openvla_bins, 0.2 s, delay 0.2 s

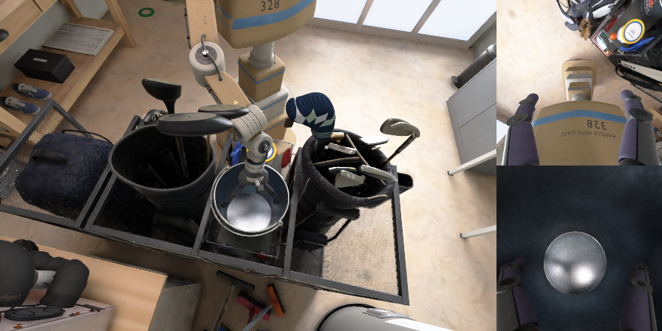R 9 131 759, -7 84 54, -98 3 -17, 126, tips 0 -86 137, 0 92 138. L 226 -507 631, -3 44 90, -84 48 -26, 126, tips 0 75 146, 0 -74 147. Camera 1612, 3 -44 -90

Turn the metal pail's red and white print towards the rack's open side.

128 129 127 132 115 110 255 128 128 128 128 128 128 128 128 128 128 128 128 255 128 128 128 128 128 128
